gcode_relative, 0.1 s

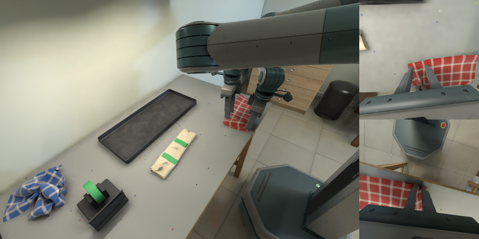R 372 103 795, 8 0 -100, -12 99 -1, 16. L 477 107 827, -9 0 -100, 12 -99 -1, 40. Base. Camera 252 743 1378, 48 -56 -67, -79 -62 -5

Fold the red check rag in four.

T1 G91 G1 X-0.5 Y-1.4 Z0.0 A0.0 B0.1 C0.1 S8.1
